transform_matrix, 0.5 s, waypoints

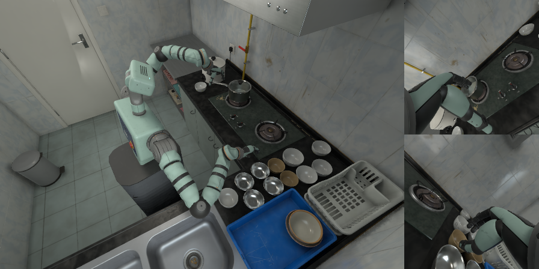R 475 -431 163, 45 -12 -88, 86 -23 47, 28, tips 13 19 104, 18 60 105, 3 59 106. L 529 -25 403, 0 0 -100, -100 0 0, 81, tips 13 10 103, 18 -89 104, 3 -90 105. Base. Camera -54 -787 1061, 33 55 -77, 83 -56 -5
right matrix: 0.259 0.855 0.449 0.475 0.966 -0.227 -0.123 -0.431 -0.003 0.466 -0.885 0.163; gripper: 0.028; thumb: 0.013 0.019 0.104; index: 0.018 0.060 0.105; middle: 0.003 0.059 0.106
left matrix: 0.000 -1.000 0.004 0.529 -1.000 0.000 0.001 -0.025 -0.001 -0.004 -1.000 0.403; gripper: 0.081; thumb: 0.013 0.010 0.103; index: 0.018 -0.089 0.104; middle: 0.003 -0.090 0.105
base: 0.000 0.000 0.000

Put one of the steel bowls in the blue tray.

right matrix: 0.283 0.839 0.465 0.473 0.959 -0.249 -0.134 -0.434 0.003 0.484 -0.875 0.160; gripper: 0.027; thumb: 0.013 0.019 0.105
left matrix: 0.000 -1.000 0.003 0.530 -1.000 0.000 0.002 -0.025 -0.002 -0.003 -1.000 0.403
